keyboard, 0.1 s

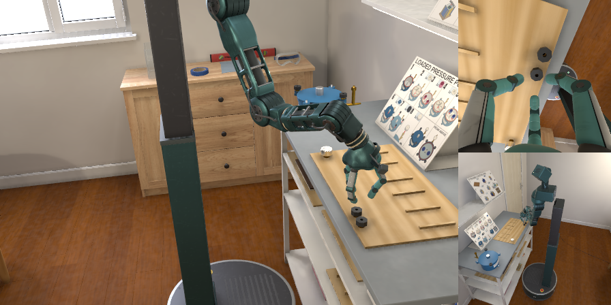R 309 699 1095, 0 100 0, -99 0 17, 44, tips 0 -30 153, 27 15 153, -26 15 152. Base. Camera 782, -3 45 89, 100 8 0

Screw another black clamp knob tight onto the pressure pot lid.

> a1 f9
